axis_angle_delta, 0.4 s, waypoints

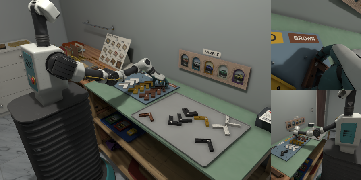R 709 -199 26, 1 -2 -100, 68 -73 2, 69, tips 14 4 124, 23 88 125, 6 88 125, -10 43 56, -22 42 51. Base. Camera -324 -1116 754, 57 67 -47, 74 -67 -6

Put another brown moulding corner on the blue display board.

position: 0.0 0.0 -0.2; rotation: -0.15 0.93 -0.32 0.4; gripper: 5.6; thumb: 0.0 -0.1 0.0; index: 0.0 0.1 0.0; middle: 0.0 0.1 0.0; ring: 0.0 0.0 0.0; little: 0.1 0.0 0.0
base: 0.0 0.0 0.0
